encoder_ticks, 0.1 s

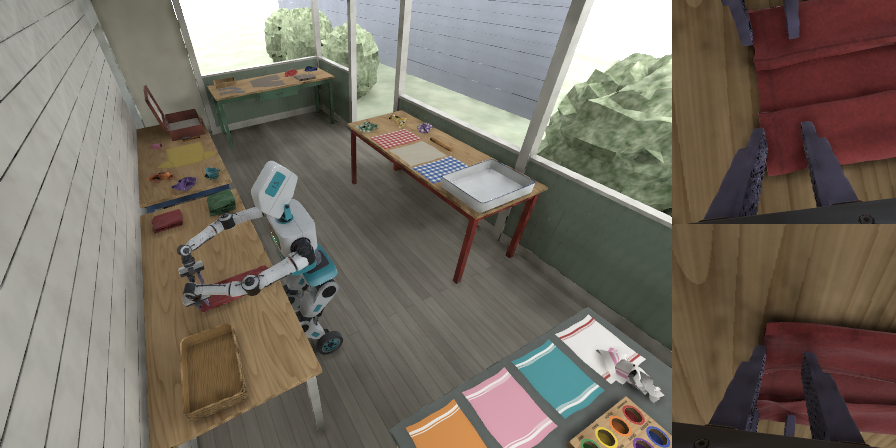R joints 84 15 -85 42 -73 77 -65, 625 -65 31, -1 44 -90, -100 1 2, 36. L joints 82 9 -77 37 96 -82 -64, 626 50 31, -2 -37 -93, -100 1 2, 35. Torso joints 283. Base. Camera 404 1414 1506, -32 -70 -64, -89 45 -5
3001,2213,1084,2531,1217,2924,1311,36,2984,2146,1173,2470,3141,1113,1319,35,283,0,0,2048

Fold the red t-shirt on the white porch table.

2994,2215,1083,2532,1215,2918,1308,36,2978,2142,1173,2461,3139,1118,1312,35,283,0,0,2048
